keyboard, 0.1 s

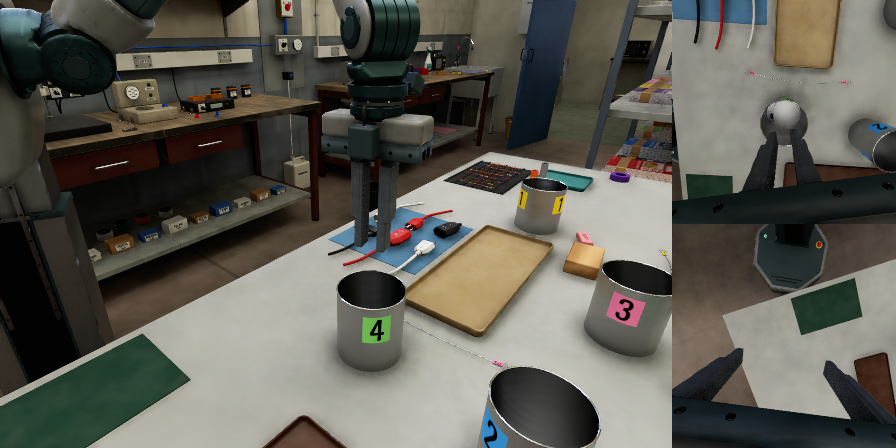R -443 115 218, 0 100 0, 92 0 39, 128. L 48 253 490, 0 100 -1, 87 -1 -49, 21. Base. Camera 1269, 0 43 90, 100 1 0

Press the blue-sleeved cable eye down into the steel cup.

L> r1
